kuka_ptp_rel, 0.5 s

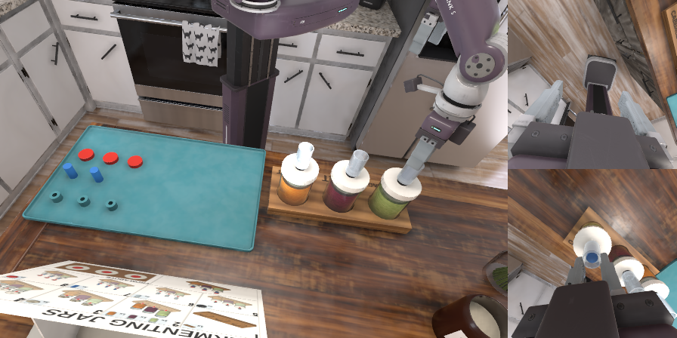R joints -4 53 17 61 -1 48 0, 589 -153 212, 4 -1 -100, 7 -100 1, 28. L joints -6 10 26 111 0 34 7, 385 153 299, 0 0 -100, 0 -100 0, 94. Torso joints 971. Base. Camera 664 -715 641, -46 45 -76, 63 77 8

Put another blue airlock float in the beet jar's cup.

R: PTP_REL {A1 4.18, A2 -10.63, A3 4.81, A4 11.00, A5 -0.18, A6 -5.21, A7 2.73}
R: GRIP(41.9)
